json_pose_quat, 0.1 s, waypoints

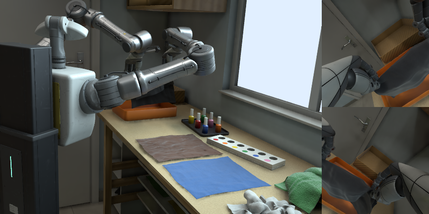R 669 -161 238, 0 0 -100, 56 83 0, 0, tips 19 50 133, 24 65 134, 6 57 138, -12 55 132. L 513 -58 210, 0 0 -100, -55 -84 0, 1, tips 20 -56 132, 25 -71 135, 7 -77 134, -11 -71 131. Base. Camera -911 -1016 517, 84 47 -25, 50 -86 5
{"right": {"position": [0.669, -0.161, 0.238], "rotation": [0.001, 0.291, 0.957, 0.001], "gripper": 0.000, "thumb": [0.019, 0.050, 0.133], "index": [0.024, 0.065, 0.134], "middle": [0.006, 0.057, 0.138], "ring": [-0.012, 0.055, 0.132]}, "left": {"position": [0.513, -0.058, 0.210], "rotation": [0.002, -0.958, 0.286, -0.001], "gripper": 0.001, "thumb": [0.020, -0.056, 0.132], "index": [0.025, -0.071, 0.135], "middle": [0.007, -0.077, 0.134], "ring": [-0.011, -0.071, 0.131]}, "base": [0.000, 0.000, 0.000]}

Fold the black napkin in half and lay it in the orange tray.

{"right": {"position": [0.677, -0.147, 0.223], "rotation": [0.002, 0.289, 0.957, -0.001], "thumb": [0.020, 0.061, 0.128], "index": [0.024, 0.062, 0.133], "middle": [0.006, 0.047, 0.133], "ring": [-0.012, 0.056, 0.132]}, "left": {"position": [0.522, -0.045, 0.190], "rotation": [0.002, -0.957, 0.291, -0.002], "gripper": 0.000, "thumb": [0.020, -0.063, 0.129], "index": [0.024, -0.065, 0.134], "middle": [0.007, -0.078, 0.134]}}
